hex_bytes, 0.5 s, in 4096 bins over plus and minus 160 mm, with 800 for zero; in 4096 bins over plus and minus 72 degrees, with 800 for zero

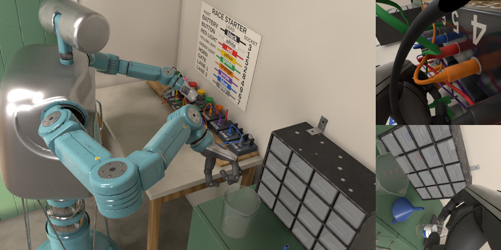R 163 698 707, 14 87 -48, 96 0 29, 12, tips 17 28 107, 17 66 108, 7 43 74. L 163 918 1523, 77 50 39, -48 5 88, 1, tips 18 -35 106, 19 -56 108, 7 -45 62. Base. Camera 994, 5 58 82, 100 -9 0

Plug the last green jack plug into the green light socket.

800800800800800800DFD8008008008008008008008008008417EA81789A7DC863FFF800800800800800800800800800800800800
